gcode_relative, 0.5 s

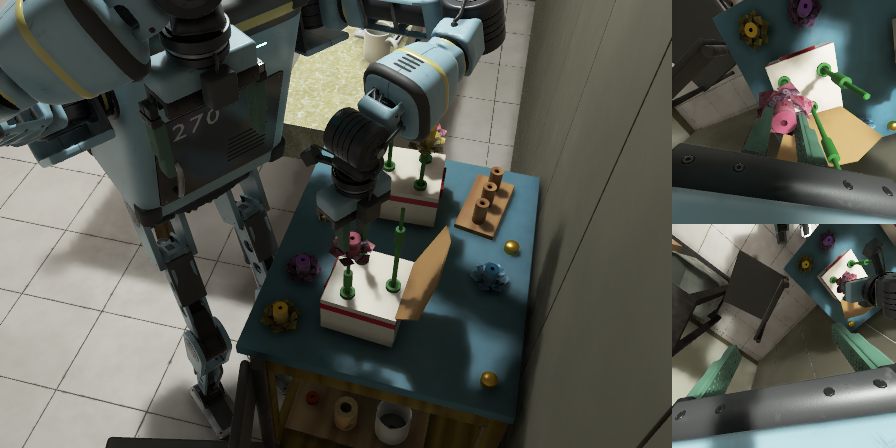R 395 -174 559, 0 0 -100, 0 100 0, 110. L 407 38 246, 1 -1 -100, 2 100 -1, 27. Base. Camera 918 -437 1055, -51 44 -74, 64 77 1

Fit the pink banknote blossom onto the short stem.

T2 G91 G1 X-2.3 Y1.2 Z-48.7 A0.0 B0.0 C0.0 S23.2
